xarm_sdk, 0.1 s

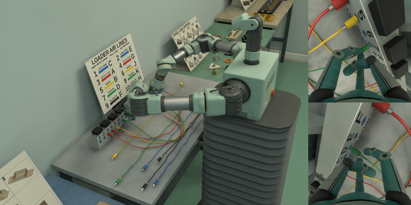R 623 -134 53, 36 0 -93, -93 0 -36, 29, tips 0 29 102, 17 9 147, -16 9 147. L 620 144 53, 36 0 -93, 93 0 36, 14, tips 0 -28 101, 8 -1 142, -8 -1 142. Base. Camera -312 1406 1160, 43 -72 -54, -87 -49 -5
right.set_servo_cartesian([622.7, -134.4, 52.9, -158.8, -0.2, -89.8])
right.set_gripper_position(172)
right.move_thumb(0.0, 28.7, 102.3)
right.move_index(17.0, 9.5, 146.8)
right.move_middle(-16.4, 9.4, 146.7)
left.set_servo_cartesian([619.9, 143.8, 52.5, 159.1, 0.2, 90.2])
left.set_gripper_position(81)
left.move_thumb(0.0, -28.5, 100.6)
left.move_index(7.7, -0.6, 142.3)
left.move_middle(-8.2, -1.0, 142.2)
base.move(0.0, 0.0, 0.0)

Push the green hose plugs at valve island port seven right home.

right.set_servo_cartesian([623.0, -134.5, 52.8, -158.8, -0.2, -89.8])
right.set_gripper_position(22)
right.move_thumb(0.0, 28.6, 101.9)
right.move_index(-1.4, -0.8, 136.4)
right.move_middle(2.0, -0.9, 136.3)
left.set_servo_cartesian([622.0, 143.6, 53.0, 158.8, 0.3, 90.1])
left.set_gripper_position(99)
left.move_thumb(0.0, -28.4, 100.6)
left.move_index(-10.2, 3.1, 130.4)
left.move_middle(9.0, 4.3, 130.6)
base.move(0.1, 0.0, 0.0)
